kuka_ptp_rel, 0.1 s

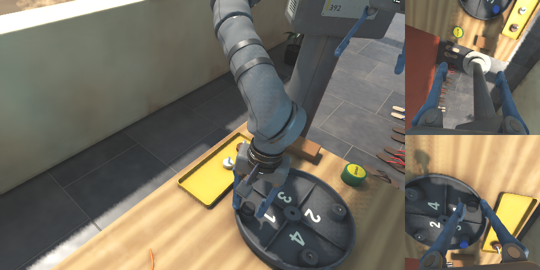R joints 89 33 -112 53 -101 85 -166, 676 -347 854, 0 0 -100, -36 -93 0, 40. L joints 112 9 -92 99 -103 107 -154, 411 -66 1101, 0 0 -100, -51 -86 0, 124. Camera 1055 -490 1397, -75 4 -66, -1 100 7

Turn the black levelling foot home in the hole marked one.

R: PTP_REL {A1 -0.05, A2 0.02, A3 0.14, A4 0.00, A5 -0.14, A6 0.08, A7 3.52}
R: GRIP(22.5)
